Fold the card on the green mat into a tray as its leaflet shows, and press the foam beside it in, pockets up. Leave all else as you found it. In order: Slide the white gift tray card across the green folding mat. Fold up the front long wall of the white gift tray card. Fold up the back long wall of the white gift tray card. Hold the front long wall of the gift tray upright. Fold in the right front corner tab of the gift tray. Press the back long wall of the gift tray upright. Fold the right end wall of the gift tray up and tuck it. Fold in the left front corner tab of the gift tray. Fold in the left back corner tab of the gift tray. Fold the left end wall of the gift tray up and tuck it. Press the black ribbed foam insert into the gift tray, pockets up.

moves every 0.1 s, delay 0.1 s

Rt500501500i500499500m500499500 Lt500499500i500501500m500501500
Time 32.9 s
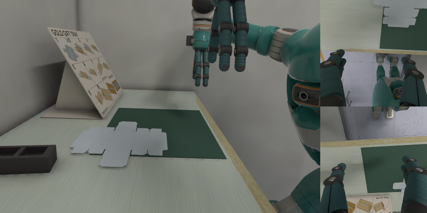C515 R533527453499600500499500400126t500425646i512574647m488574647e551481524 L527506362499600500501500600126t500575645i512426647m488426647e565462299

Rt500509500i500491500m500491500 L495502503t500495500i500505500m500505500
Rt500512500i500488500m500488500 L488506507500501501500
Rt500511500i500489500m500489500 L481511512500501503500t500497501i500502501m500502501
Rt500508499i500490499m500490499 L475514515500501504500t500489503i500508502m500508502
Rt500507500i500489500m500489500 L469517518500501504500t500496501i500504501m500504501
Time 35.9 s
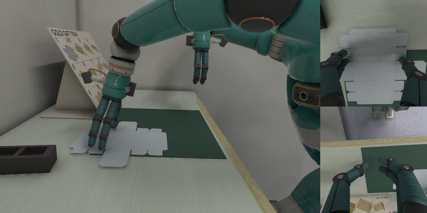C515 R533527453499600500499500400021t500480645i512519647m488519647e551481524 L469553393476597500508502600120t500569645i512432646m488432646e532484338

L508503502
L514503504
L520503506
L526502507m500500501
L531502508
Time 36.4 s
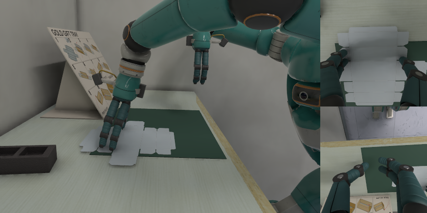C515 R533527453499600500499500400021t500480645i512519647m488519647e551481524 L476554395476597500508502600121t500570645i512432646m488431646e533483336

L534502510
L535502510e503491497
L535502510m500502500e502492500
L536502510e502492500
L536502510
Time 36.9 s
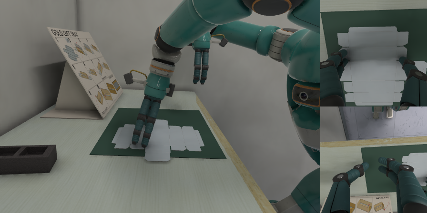C515 R533527453499600500499500400021t500480645i512519647m488519647e551481524 L494554401475597500508502600121t500570645i512432646m488431647e534479333

L535502510
L534502510
L531502509t500499501
L528502508m500502501
L524502507
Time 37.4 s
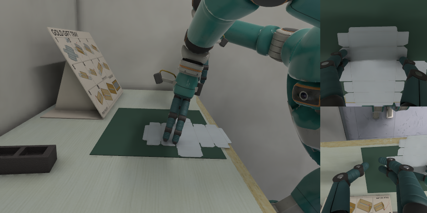C515 R533527453499600500499500400021t500480645i512519647m488519647e551481524 L511554407476597500508502600121t500570645i512432646m488431646e535476335

L519502506t500498500
L515502504t500498500
L510502502
L505502501
hold
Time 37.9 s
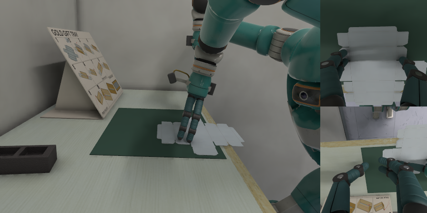C515 R533527453499600500499500400021t500480645i512519647m488519647e551481524 L519554409476597500508502600121t500570645i512432646m488431647e534475338

hold
R500500499500499501500 L501500500t500498500i500501500
R499501493501493503500 L500491499t500490500i500510500m500510500e503491499
R499501486502486506500 L496479497t500488500i500512500m500512500
R499502479504480509500 L489469492501496500500t500490500i500512500m500511500
R498503474506475512500 L483465487503489498500t500494500i500512500m500511500
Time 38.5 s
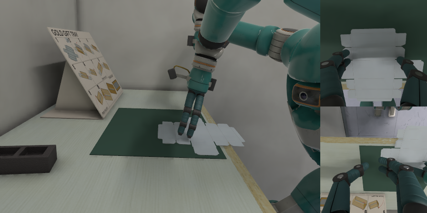C515 R532527450494600501510502400021t500480645i512519647m488519647e549481521 L518550409476597500508502600105t500561646i512440647m488439647e535472337

R497504470509471514500 L475468482506476495500t500496500i500512500m500511500
R496505467512468514500 L471475478508463493500t500495500i500512500m500511500
R496506465514467514500e478493455 L471483478508457492500t500494500i500512500m500511500e506497487
R497506465515467514500e485481454 L474489480507457491500t500492500i500512500m500511500e504498492
R498506467517469513500e490478453 L476493483506458491500t500491500i500512500m500511500e501500495
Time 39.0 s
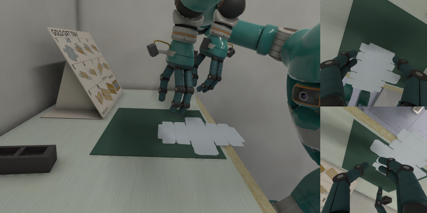C515 R530530434466594509557527423021t500480645i512519647m488519647e538480502 L506535398485599502458492590080t500553646i512457646m488454647e540468328

R497506470517473511500e494477454 L478496484504460492500t500491500i500512500m500512500
R497507474516477510500e497482457 L481500485502464493500t500491500i500512500m500512500
R498508478514481508500e498490462 L484502488502469494500t500491500i500512500m500512500
R499509482512485506500e500491467 L487505491501475495500t500489500i500511500m500513500
R498509486510489505500e502489473 L490507493500482496500t500488500i500505500m500506500
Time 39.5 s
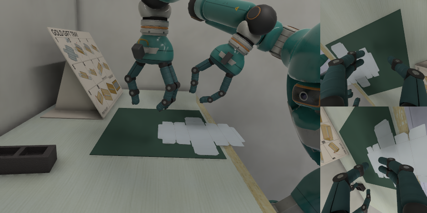C515 R529533418442581513575559470021t500480645i512519647m488519647e535470477 L495533390498600504408497539050t500540646i512474647m488471647e540469327

R499506492505494503500e502493484 L495505496500490498500t500488500i500504500m500506500
Re501498496 Lt500487500
L500500501t500495499i500505499m500506499
R500500501 L500500501500500500500t500488495i500511496m500512496
Lt500497499i500502499m500503499 B499500501
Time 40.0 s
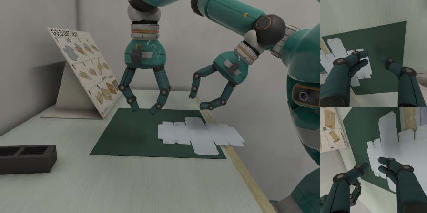C515 R528535414437576514574565483021t500480645i512519647m488519647e536467470 L493535388501600505403500522025t500523646i512481647m488480647e539471327

Lt500490497i500505498m500505498 B493496507
Lt500502503i500494503m500494502 B481488517
R502499501500500500500 L502498501t500502502i500495502 B469479529
B459473538
B454470543
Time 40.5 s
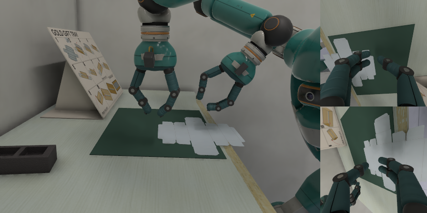C515 R535536413437577511576564487021t500480645i512519647m488519647e541467470 L501535385502600505402501517018t500518645i512483646m488483646e551471327

B454470543
B459473539
B467478531
B479486520
B492494508
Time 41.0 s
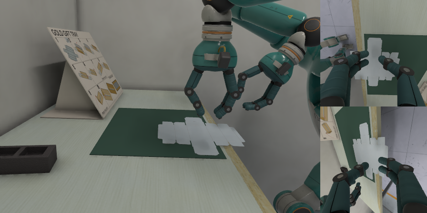C515 R560535415436576501576564498021t500480645i512519647m488519647e556467471 L530535382500600505400500502021t500520645i512481647m488481647e587471332

hold
hold
hold
hold
hold
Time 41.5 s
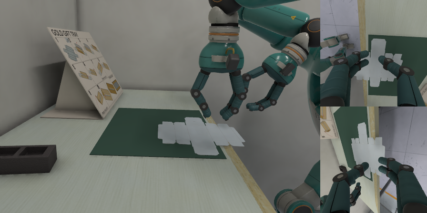C515 R561535415436577500577564499021t500480645i512519647m488519647e557467471 L532535382500600505400500501021t500520645i512481647m488481647e590471332

hold
R502505503 L498502494
R505512505 L496505489
R506519502 L493513491
R505524497 L491520496
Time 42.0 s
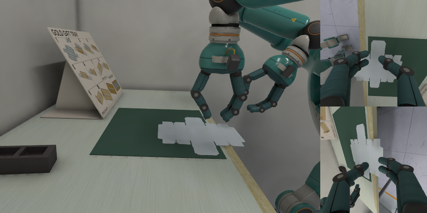C515 R562538416436577500577564499021t500480645i512519647m488519647e557468471 L531536379500600505400500501021t500520645i512481647m488481647e591472331

R503528493 L491523501
R499528491 L493521504
R494524492 L497519505
R489520494500500500500 L499516504
R486515496 L499513504
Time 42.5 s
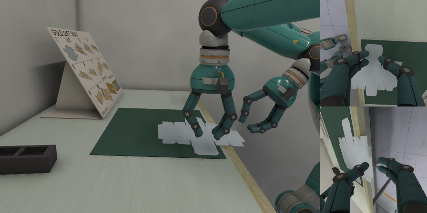C515 R562552413436577501577564499021t500480645i512519647m488519647e555478464 L528547380501600505400500501021t500520645i512481647m488481647e587477333

R486510498 L499510503
R488505499
R490502500
R494501500
L500500500
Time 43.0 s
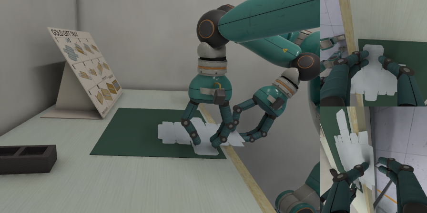C515 R555557411436577501577564499021t500480645i512519647m488519647e554481466 L527551381500600505400500501021t500520645i512481647m488481647e586480334

hold
hold
R495499501500500498500 L501505499
R490499501500500495500 L502509498
R487499501500500495500 L501509499
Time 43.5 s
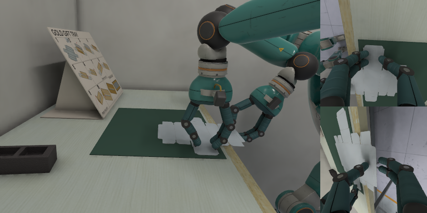C515 R554557412437578501578563499021t500480645i512519647m488519647e554481467 L527553381500600505400500501021t500520645i512481647m488481647e586480334

R487498501499500495500 L500507500
R489497500499500489500
R490496500499500482500e497498524 L500506500t500501500
R490495500499500474500e497500527
R491494500499500467500
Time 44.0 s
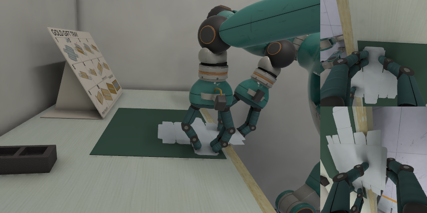C515 R548555412457590501590543499022t500480645i512519647m488519647e552480477 L528554380500600505400500501021t500519645i512481646m488481647e586481334

R491494500498500467500
R491494500498500469500 Lt500501501
R492496500499500472500 Li500500501
R494496500499500477500 Lt500502501
R494493500
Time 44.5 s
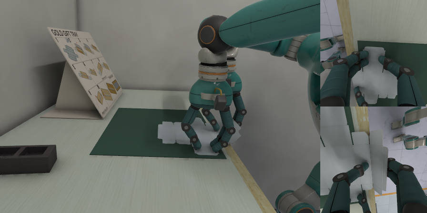C515 R545552412514599500599486499022t500480645i512519647m488519647e549487485 L527554380500600505400500501021t500519645i512481646m488481647e586481334

R493488500500499500500
R490483500501499507500e502484500 Li500500501
R486481500501500511500e504479502
R482482500501500515500 Li500499502
R479485501501500517500 Lt500503502
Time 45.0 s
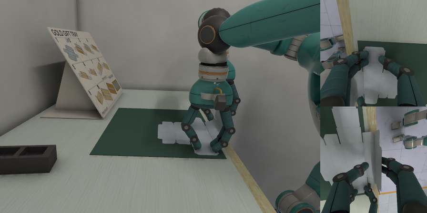C515 R540544412508600500600492499022t500480645i512519647m488519647e550484484 L528554380500600505400500501021t500520645i512481646m488481647e586481334

R477489501501500518500
R476494501500500519500
R478500500500500519500
R480504501501500518500 Lt500503501
R485506500501500517500 Li500498501
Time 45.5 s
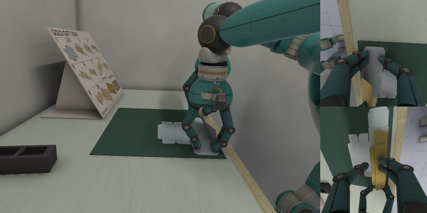C515 R527540412473596500596527499022t500480645i512519647m488519647e552477485 L528554380500600505400500501021t500520646i512482647m488481647e586481334

R491505500501500516500
R501498500500500516500e503490498
R511490499500500516500 Lt500503500
R519488499501500514500 Li500498501
R523491499501500511500 Lt500504500
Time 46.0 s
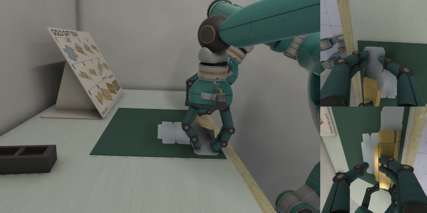C515 R527539412445584500584555499022t500480645i512519647m488519647e553473484 L528554380500600505400500501021t500520646i512482647m488481647e586481334

R524498499500500507500
R523505499500500501500 Li500497501
R513512500500500495500 Lt500502501
R501516500500500490500 Lt500501501
R494516500500500486500
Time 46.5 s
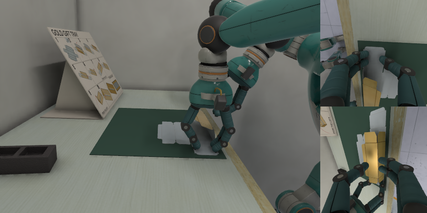C515 R537540412442581500581558499022t500480645i512519647m488519647e554472481 L528554380500600505400500501023t500521645i512481646m488481647e586481334

R493514500500500484500
R493512500499500483500e497509508 Lt500501501
R493510500499500483500
R495508500499500484500 Li500497502
R497507500499500486500
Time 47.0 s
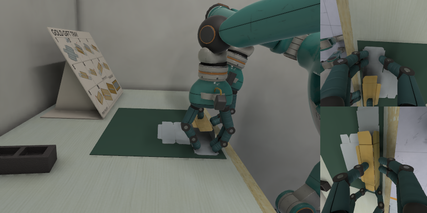C515 R534547412469595500595531499022t500480645i512519647m488519647e552478484 L527554380500600505400500501023t500521646i512481646m488481647e586481334

R498504500500500492500
R499501500500500497500
hold
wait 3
R499501500 Lt500501500
R498502500
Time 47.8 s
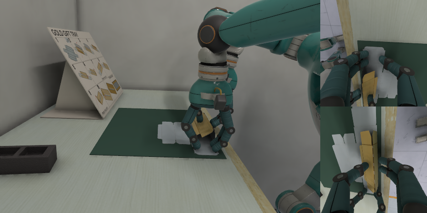C515 R534548412479598500598521499022t500480645i512519647m488519647e551481485 L527554380500600505400500501023t500521646i512481647m488481647e586481334

hold
hold
Lt500500501
hold
R499500500500500498500t500504500i500495500m500495500
R498501500500500493500 Li500497501
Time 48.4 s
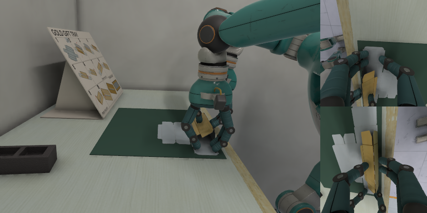C515 R534549412480598500598520499022t500480645i512519647m488519647e551481485 L527554380500600505400500501022t500520646i512481647m488481647e586481334

R499503500500500490500t500504500i500494500m500494500
R500504500500500490500t500504500i500494500m500494500
R501503500500500491500t500504500i500494500m500494500
R501502500499500494500t500504500i500494500m500494500 Lt500501500
R500503500499500492500t500503499i500497499m500497499
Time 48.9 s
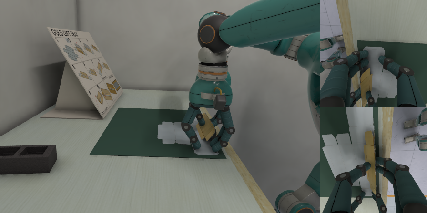C515 R534550412496600500600504499009t500485646i512512647m488511647e550484484 L527554380500600505400500501022t500520646i512480647m488481647e586481334

R498504500500500485500t500511495i500492496m500492496
R497504500500500485500t500517491i500487493m500487493
Rt500518491i500486493m500486493
Ri500487494m500487494
R500500500500500500500
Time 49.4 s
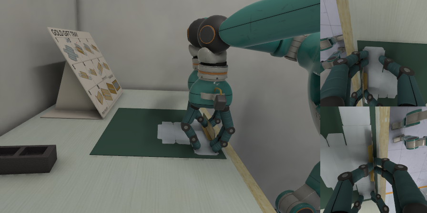C515 R534551412514599500599486499000t500493642i512506645m488506645e549489482 L527554380500600505400500501022t500520646i512481646m488481647e586481334

Rm500488495
Ri500488495
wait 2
L502500498
R499500499500502500500 L502494495500501500500t500500499
R500500498500510500500e501494501 L503487492500501502500t500499500i500499501
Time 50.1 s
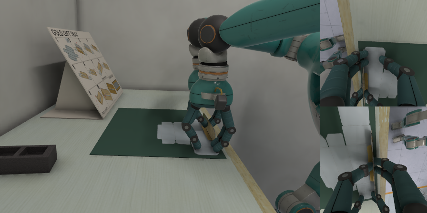C515 R534551412514599500599486499000t500493643i512506645m488506645e549489482 L528553380500600505400500501024t500521646i512479647m488481647e586481333

R502499496500518500500 L506483490500500503500i500501500
R502497494500527500500 L509483486499500503500i500502499
R502498492500535500500 L511485482499500504500i500502499
R500498491500541500500e500494502 L512487481499500505500
R499499490500544500500e501492501 L513490482499500505500e520491481
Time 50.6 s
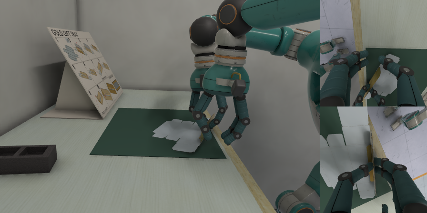C515 R535550409512599493587486453000t500493643i512505645m488506645e550487483 L532545372493600504400493502022t500520646i512480647m488481647e593475326

R497500490500545500500e502492501 L513493483499500505500
R495500491500546500500e502492500 L511493485499500505500
R494500493500546500500e501494498 L510497487499499503500
R493500493500546500500e502492496 L508498489499500503500
R492501494500546500500i500488494m500487494e503489494 L506499491499500502500
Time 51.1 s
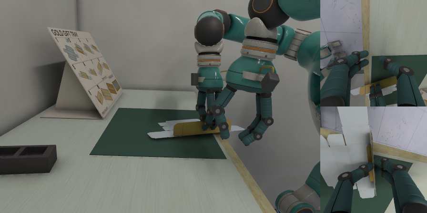C515 R532550404503599486522486403000t500493643i512505645m488506645e550483483 L538541364485599501401485501022t500520646i512480647m488481647e603472317

R491500496500546500500 L505499493499500501500
R490499498500546500500 L502499497500500501500
R490500500500546500500 L501500499
R490500502500546500500e503491492
R491500503500545501500e504489492 L500500500
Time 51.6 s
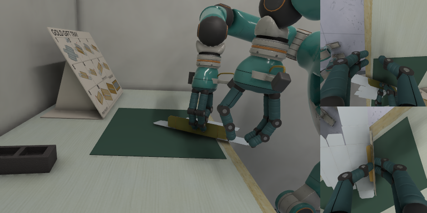C515 R527550402492599489440486421000t500493643i512505645m488505645e552479479 L540541362483598501402483501022t500520646i512480647m488481647e607472314

R492501505500542501500e503492492
R493501505500538500500e503494493
R495502505500533500500e502496493
R497502505500528500500e502496495
R497502505500522500500
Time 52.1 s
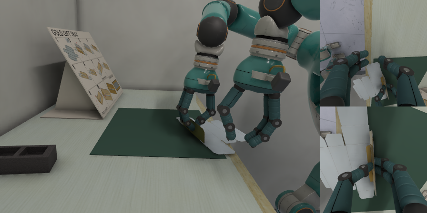C515 R523550405486599497403486480000t500493643i512505645m488505645e554474475 L540541362483598501402483502022t500520646i512480647m488481647e607472314

R498502503500516500500
R499501501500509500500
hold
hold
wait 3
R501500500
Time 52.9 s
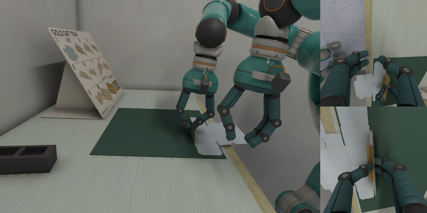C515 R523551406486599500401486500000t500493643i512505645m488505645e554474474 L540541362483598501402483502022t500520646i512480647m488481647e607472314

hold
hold
hold
R500500500499500500500t500507497i500493497m500493497
Rt500501500i500499500m500499500
R500500500500500500500t500499500i500502500m500502500
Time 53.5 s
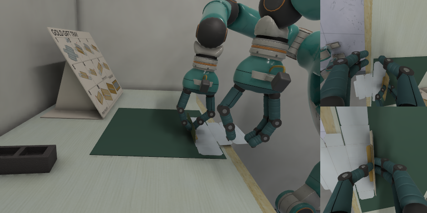C515 R523551406486599499401486500000t500493643i512505645m488505645e554474474 L540541362483598501402483501022t500520646i512480647m488481647e607472314

R500500500502500500500t500497500i500503500m500503500
R500501500501500500500t500496500i500504500m500504500
R500499500499500500500t500491501i500510500m500510500
R500489502t500491502i500510501
R501479505500499500500m500508501
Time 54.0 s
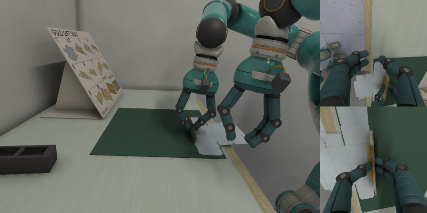C515 R523551406486599500401486500006t500487643i512510646m488511646e554474474 L540541362483598501402483501022t500520646i512480647m488481647e607472314

R503474512502494500500
R505474518502486499500 L501500501
R505481519503473499500i500501500e502490522 L504500505
R504490517504462498500t500499500m500501500e501495519 L507500509
R504496514505458498500i500501500 L509501512
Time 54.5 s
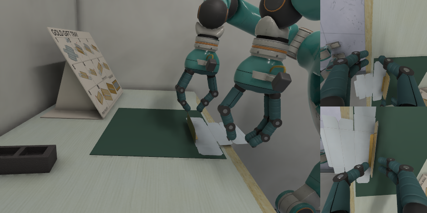C515 R524539413487599499404487477020t500481645i512518646m488518646e555468483 L541541363483598501402483501022t500520646i512480647m488481647e607472314

R503498513505457498500 L511501515
R503500512504456498500 L513502518500500501500
R502500511504456498500e499505513 L515503521500500502500
R503501511504456499500e500503512 L516504524500500505500
R503501510503456499500e499505512 L517505526500500507500
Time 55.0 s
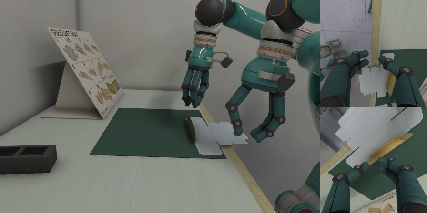C515 R526538420491600498451494413022t500480645i512519646m488519646e554470491 L547542372481598501402481501022t500520646i512480647m488481647e606470316

R502502510502457498500e498508512 L518507527500500509500
R502503510502457499500e499507512 L517508527501499511500
R503503510502456499500e500506513 L515508527501499512500
R503503510502456499500e499508511 L514508527500500513500
R502504510501456499500e500506511 L512509525500500513500
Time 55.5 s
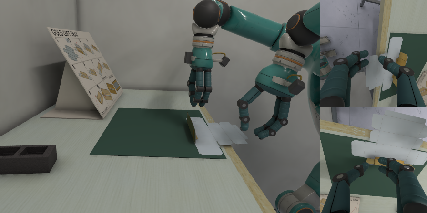C515 R528539426494600497531499405022t500480645i512519646m488519646e553473498 L555546387463593500407463501022t500520646i512480647m488481647e602469320

R502506511501456500500 L510511523501499512500
R503506510501456500500 L508511521501499511500e479506522
R503506510501458500500 L506510519501500510500
R502508510500462500500 L503510516501500509500
R502510510500467500500 L500511514501500508500
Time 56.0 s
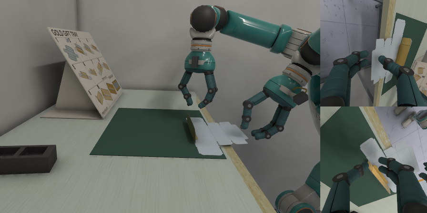C515 R529542431498600496591500458022t500480645i512519646m488519646e553477504 L560551400443583500417443500022t500520646i512480647m488481647e590472331

R503512510500474500500 L498510511500500506500
R503515509499481500500e501506509 L497509508500500503500
R502515506499489500500 L495507505500500502500
R501514504 L495506503
R501509502
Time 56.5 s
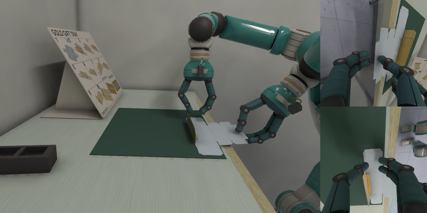C515 R530549436500600494600500501022t500480645i512519646m488519646e553482509 L558556405436577500423436500022t500520646i512480647m488481647e584478339

hold
hold
hold
R499505501 L493501501500500497500
R498510501 L486501502500500495500e502495500
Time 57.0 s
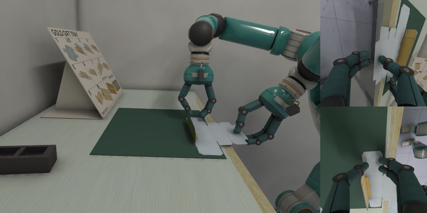C515 R530551437500600494600500501022t500480645i512519646m488519646e553483510 L558557405436577500423436500022t500520646i512480647m488481647e583479339

R498510501 L485501502500500495500e502495501
R500506500 L487500501499500495500e502494499
R501506500i500500501 L489499499499500489500e504493498
R500506500i500502501 L490495500499500482500e505490496
Rt500503499i500499500m500497499 L490494500499499474500e502500495
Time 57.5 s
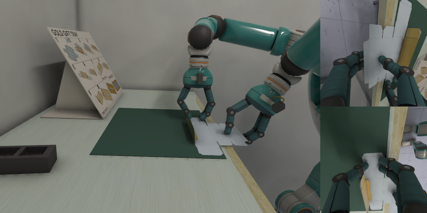C515 R530553437500600494600500501022t500480645i512519646m488519646e553485510 L551557406446584500416446500022t500520646i512480647m488481647e585476338

Rt500507498i500496499m500494498 L491494500499499467500e497508500
Rt500509497i500494499m500493498 L492494500500500466500
R500506501 L493494502500501469500
Rt500504499 L493496501500501472500
Rt500499501i500499501m500501500 L493496501500500477500
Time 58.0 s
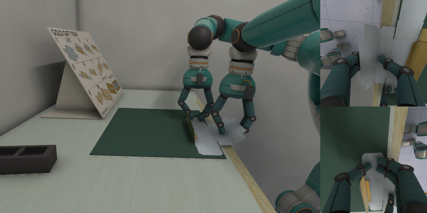C515 R530554437500600495600500501009t500487642i512515644m488513645e553485510 L547554406498600500400498500022t500520646i512480647m488481647e582479341

Rt500491503i500506503m500507502 L494493501500500488500t500501500
Rt500490504i500508504m500509503 L494488500499500500500
Rt500489504i500509505m500509503 L491483500500500507500
Rt500491503i500509504m500508502 L486480500500500511500
Rt500491503i500509504m500507502 L481482500500500514500
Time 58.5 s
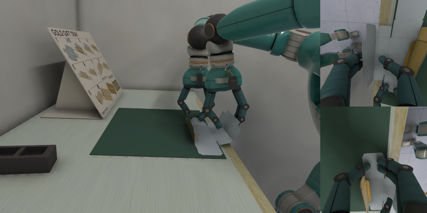C515 R530554437500600494600500501015t500484644i512515645m488517646e553485510 L544548406515599500401515500023t500521646i512480647m488481647e580480346

Ri500510504 L479485501500500517500
Rt500493502i500511503 L477490501501500519500
Ri500511503m500503501 L476494501501500519500
Rm500502501 L478500500500500518500
Ri500511504 L480504500500500518500e503496496
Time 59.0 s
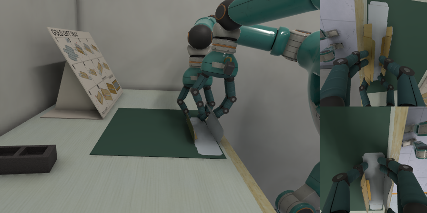C515 R529553437499600494600501501024t500479646i512517646m488522647e553484510 L532541406483599500401483500023t500521646i512480647m488481647e583474344

Ri500511503m500501500 L485506500501500518500e503496496
L491504500501500517500
Rt500501500i500511503m500499500 L501498500501500516500
Rt500502500 L511491500501500515500
Rt500503500i500511503m500498500 L519488500501500514500
